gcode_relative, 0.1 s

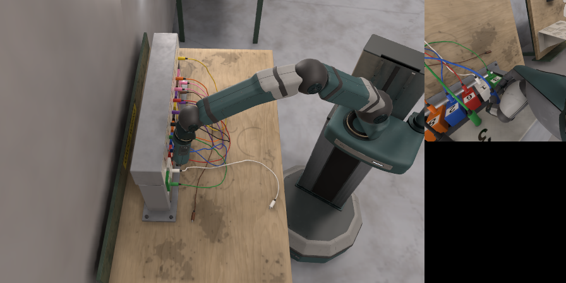R 513 -509 256, -21 -64 -74, 66 47 -59, 3, tips 18 33 107, 18 57 108, 7 45 63. Base. Camera 987 -36 1340, -45 -30 -84, -55 83 0

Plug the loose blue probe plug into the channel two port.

G91 G1 X0.2 Y-0.7 Z-0.9 A0.0 B0.0 C0.0 S0.5
